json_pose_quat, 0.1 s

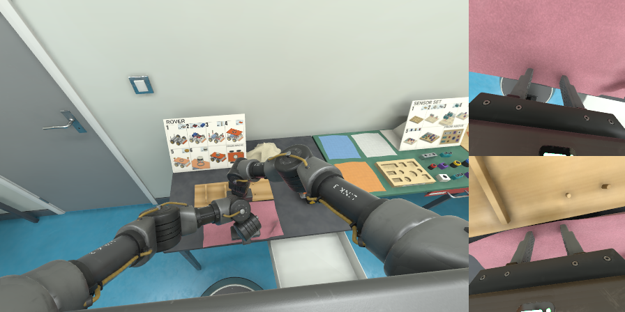R 503 -62 798, -1 0 -100, 5 -100 0, 50. L 364 -68 800, 14 0 -99, 5 -100 0, 51. Base. Head -5 50. Camera 127 -6 1629, 64 -6 -77, -9 -100 0
{"right": {"position": [0.503, -0.062, 0.798], "rotation": [0.001, 1.000, 0.025, -0.003], "gripper": 0.050}, "left": {"position": [0.364, -0.068, 0.800], "rotation": [0.000, -0.997, -0.023, -0.070], "gripper": 0.051}, "base": [0.000, 0.000, 0.000], "head": [-0.087, 0.872]}

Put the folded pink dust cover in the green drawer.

{"right": {"position": [0.503, -0.062, 0.793], "rotation": [0.001, 1.000, 0.024, -0.002]}, "left": {"position": [0.364, -0.068, 0.794], "rotation": [-0.001, -0.997, -0.023, -0.071]}}
